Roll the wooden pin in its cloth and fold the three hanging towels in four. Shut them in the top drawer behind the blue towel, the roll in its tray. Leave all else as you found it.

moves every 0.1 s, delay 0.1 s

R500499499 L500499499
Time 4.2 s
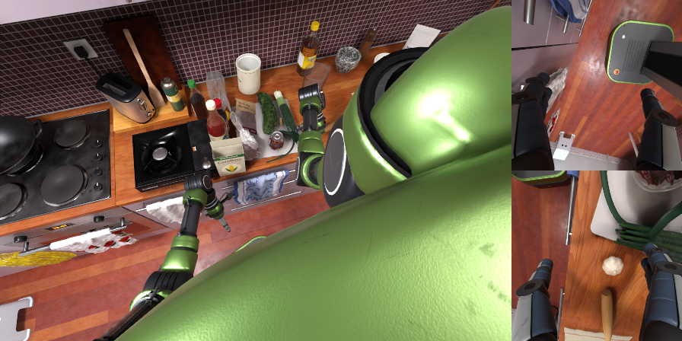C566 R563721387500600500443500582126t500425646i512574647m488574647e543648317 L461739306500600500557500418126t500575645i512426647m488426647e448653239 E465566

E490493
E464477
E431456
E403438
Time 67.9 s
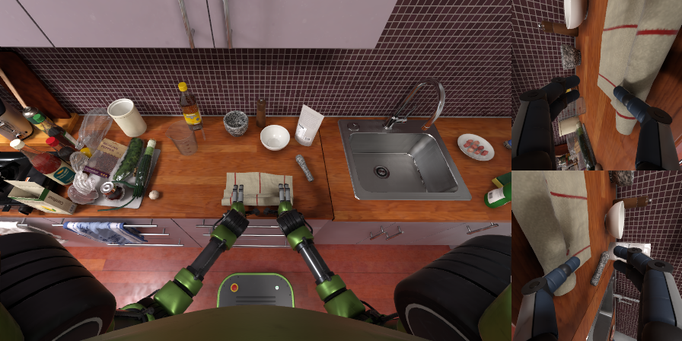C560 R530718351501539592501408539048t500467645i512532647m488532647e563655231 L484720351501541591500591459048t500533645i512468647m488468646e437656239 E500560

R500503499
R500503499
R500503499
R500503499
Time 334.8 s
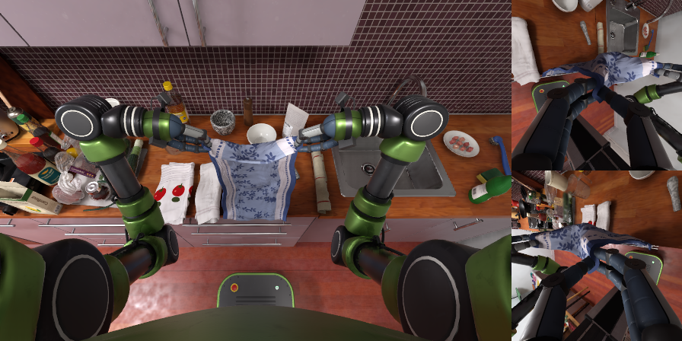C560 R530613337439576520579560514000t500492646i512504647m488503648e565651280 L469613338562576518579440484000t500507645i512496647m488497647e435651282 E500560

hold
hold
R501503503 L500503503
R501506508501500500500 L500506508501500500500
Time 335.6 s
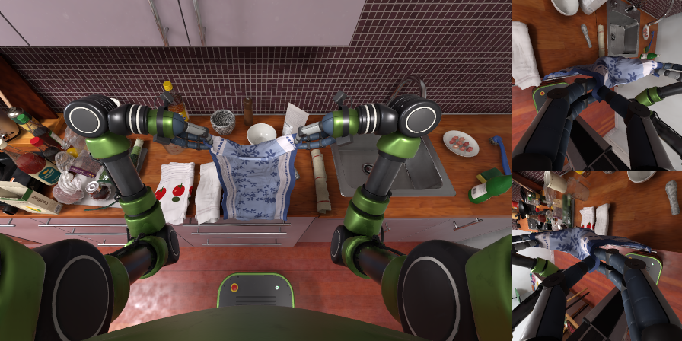C560 R531616343439576521579560514000t500492646i512504647m488503648e564651281 L469616343562576519578440483000t500507645i512496647m488497647e436651282 E500560

R504520530 L500521530503500500500
R504520529503500500500 L499520529503499500500
R504519529 L499519529503499500500
R504519529503500500500 L499518529
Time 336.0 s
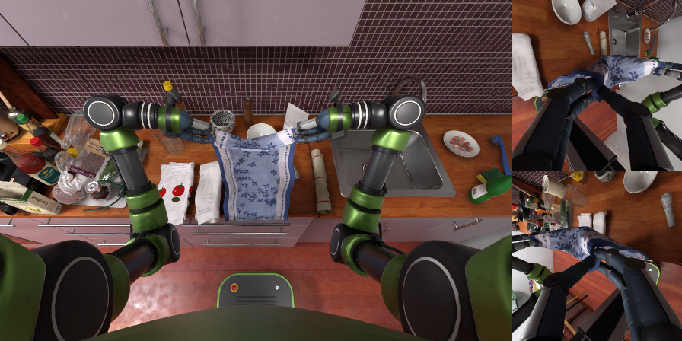C560 R532623353438575522579559516000t500492646i512504647m488503648e564650281 L469624353562576521578441482000t500507645i512496647m488497647e436650283 E500560

R504518530 L500518531503500500500
R503517531502501499500 L500517532
R503516533502501499500 L499516532
R502515533 L499514533502499501500
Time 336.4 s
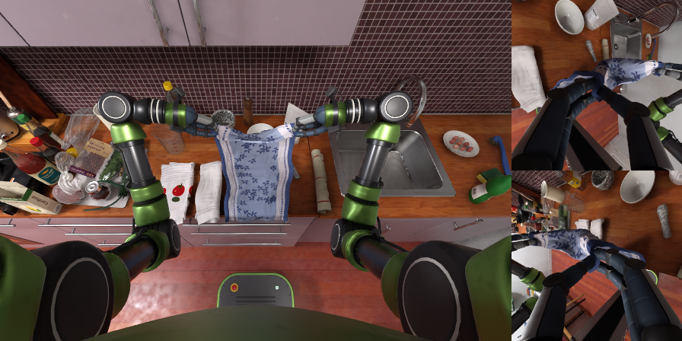C560 R534630363438575524579559518000t500492646i512504647m488503648e565649285 L469630364562575523578441480000t500507645i512496647m488497647e436649286 E500560

R502513533502500500500 L499513533
R502512533502500500500 L499512533502500500500
R501511534502500500500 L499511533502500500500
R501511534502500500500 L499511534
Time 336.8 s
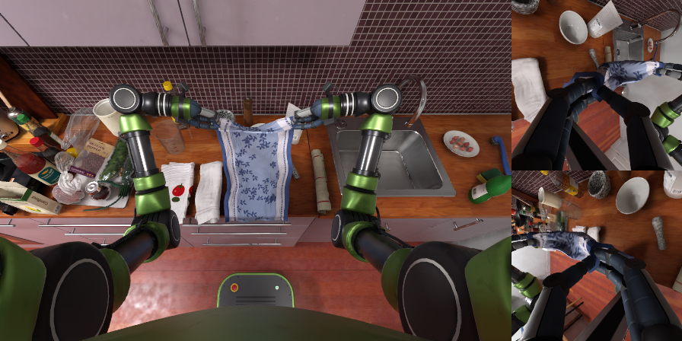C560 R534635375439575525579558519000t500492646i512504647m488503648e566646291 L469635376562575524578441479000t500507645i512496647m488497647e436646292 E500560

R501510534 L499511534
R501510533502501500500 L499511533502500500500
R501508528 L499508528
R501506521 L499506522
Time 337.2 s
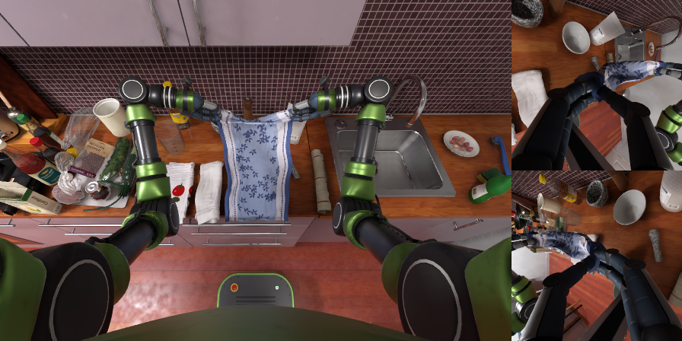C560 R535639387438574526579558520000t500492646i512504647m488503648e566642298 L469639388562574525578442479000t500507645i512496647m488497647e435642299 E500560

R501503512 L500503512
L500501505
hold
hold
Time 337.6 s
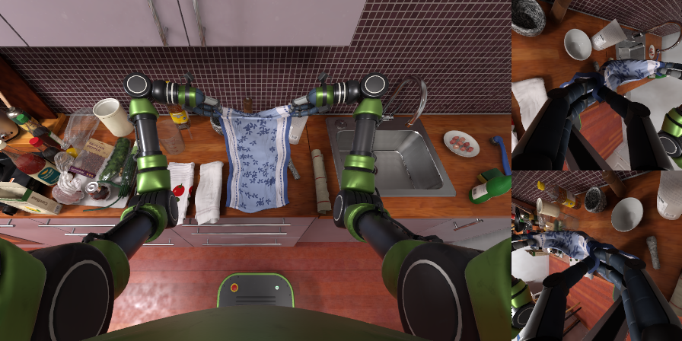C560 R535641393439574527579558520000t500492646i512504647m488503648e567640301 L469641393562574526578442478000t500507645i512496647m488497647e435640302 E500560

hold
hold
hold
hold
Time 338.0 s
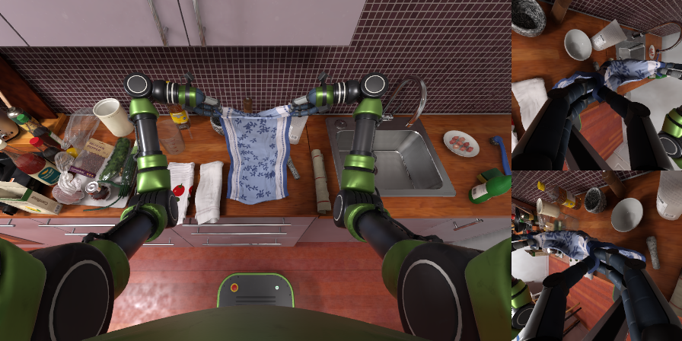C560 R535641393439574528579558520000t500492646i512504647m488503648e567640301 L469641394562574526578442478000t500507645i512496647m488497647e435640303 E500560

hold
hold
hold
hold
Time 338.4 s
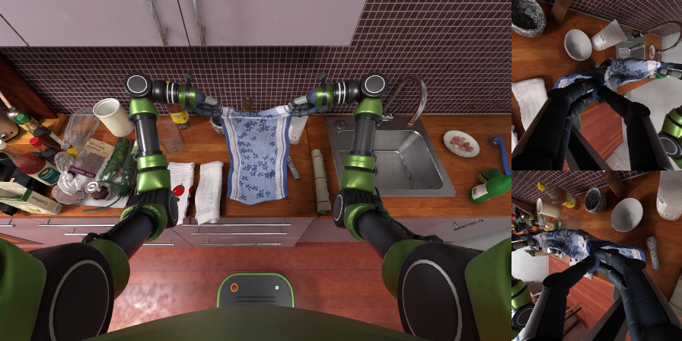C560 R535641393439574528579558520000t500492646i512504647m488503648e567640301 L469641394562574526578442478000t500507645i512496647m488497647e435640303 E500560

hold
hold
hold
hold
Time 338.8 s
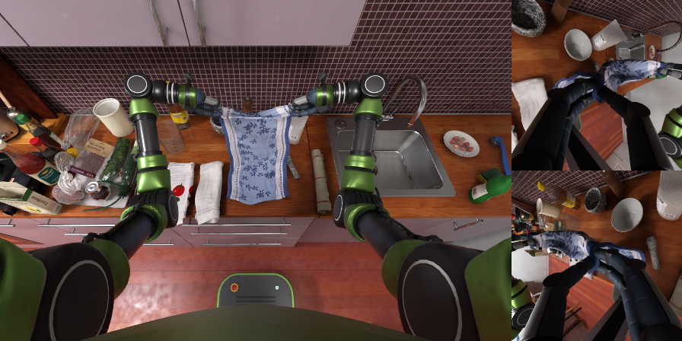C560 R535641393439574528579558520000t500492646i512504647m488503648e567640301 L469641394562574526578442478000t500507645i512496647m488497647e435640303 E500560

hold
hold
hold
hold
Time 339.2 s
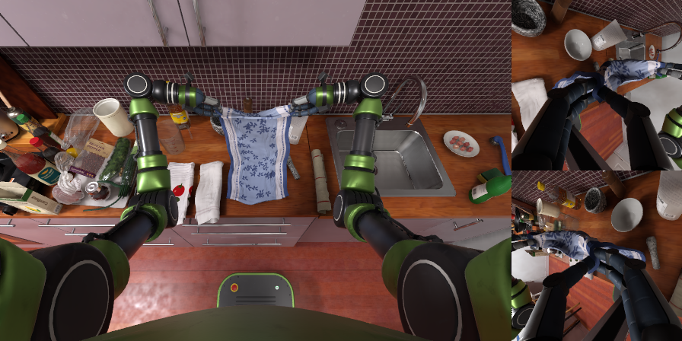C560 R535641393439574528579558520000t500492646i512504647m488503648e567640301 L469641394562574526578442478000t500507645i512496647m488497647e435640303 E500560

hold
hold
hold
hold
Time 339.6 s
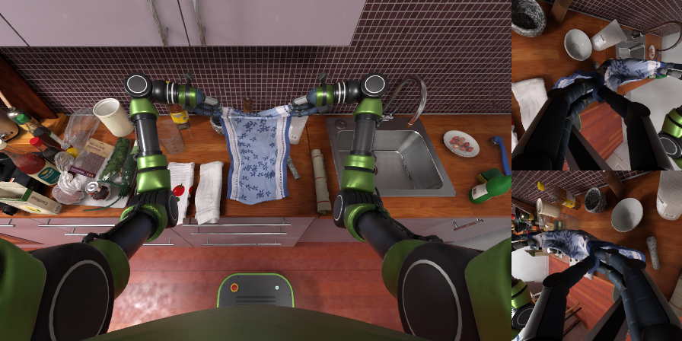C560 R535641393439574528579558520000t500492646i512504647m488503648e567640301 L469641394562574526578442478000t500507645i512496647m488497647e435640303 E500560

hold
hold
hold
hold
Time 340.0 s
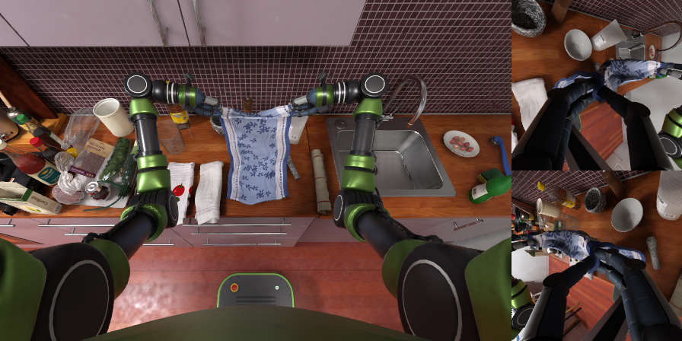C560 R535641393439574528579558520000t500492646i512504647m488503648e567640301 L469641394562574526578442478000t500507645i512496647m488497647e435640303 E500560

hold
hold
hold
hold
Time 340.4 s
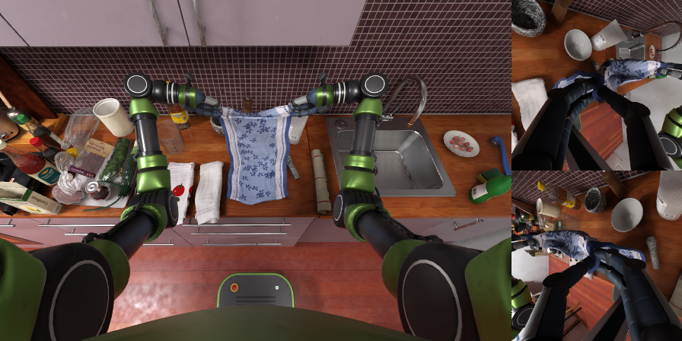C560 R535641393439574528579558520000t500492646i512504647m488503648e567640301 L469641394562574526578442478000t500507645i512496647m488497647e435640303 E500560

hold
hold
hold
hold
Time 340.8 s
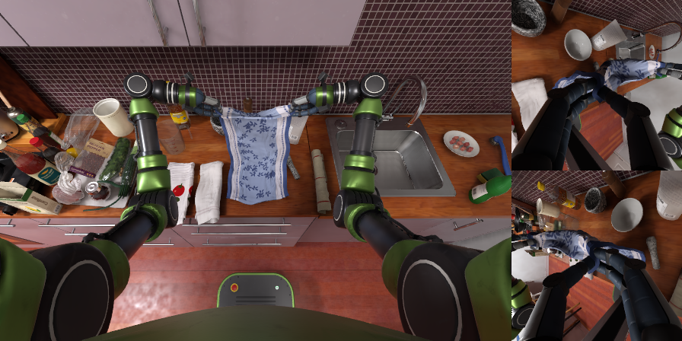C560 R535641393439574528579558520000t500492646i512504647m488503648e567640301 L469641394562574526578442478000t500507645i512496647m488497647e435640303 E500560

R500494493 L500493493
R500487487 L500487486
R500478478 L499478477
R500472471 L499472470
R500468466 L499467467
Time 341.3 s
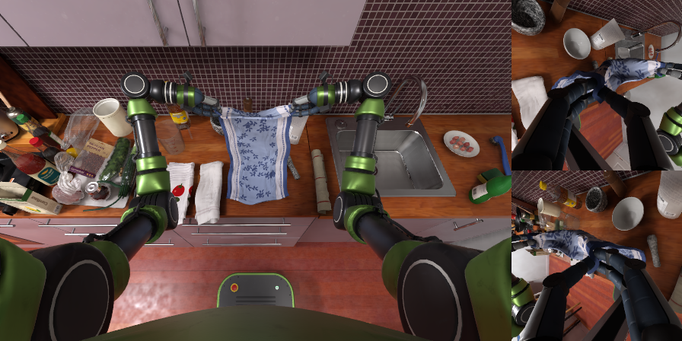C560 R535637390439574528579558520000t500492646i512504647m488503648e567641299 L469638390562574526578442478000t500507645i512496647m488497647e435641301 E500560

R500466465 L499466465500499500500
R500466465500499500500 L499466465
R499466466 L499466466
R499466466 L499466466
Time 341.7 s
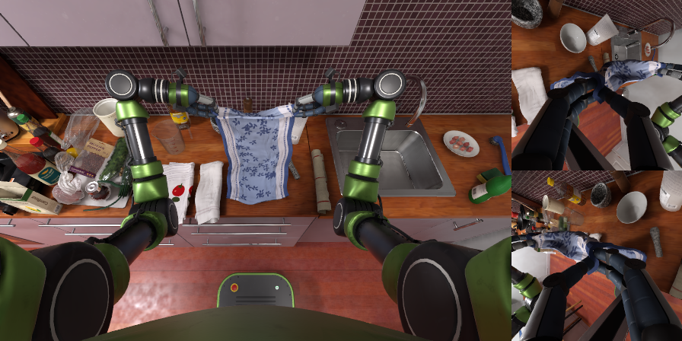C560 R535627379439574528579558520000t500492646i512504647m488503648e567643296 L468627380562574527579442478000t500507645i512496647m488497647e435643298 E500560

R499467466 L499466465
R500467465 L499467465
R500468465 L498467466
R499469466498500500500 L498469467498500500500
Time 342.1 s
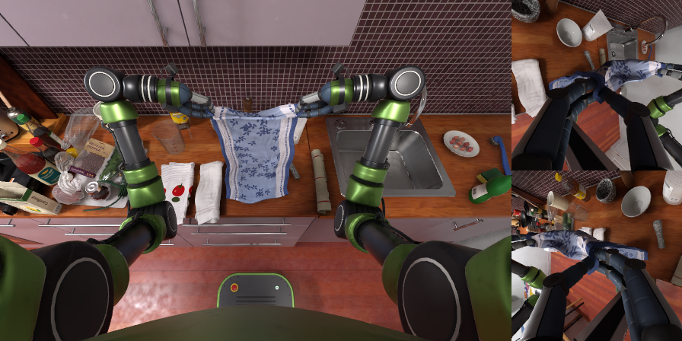C560 R535615368439574528579558520000t500492646i512504647m488503648e567644295 L468615368562574527579442479000t500507645i512496647m488497647e434644296 E500560

R499470468497500500500 L498470468497500500500
R499471468496500500500 L498471468496501500500
R499472468 L497472468496501500500
R498474467497499500500 L497474466496501500500
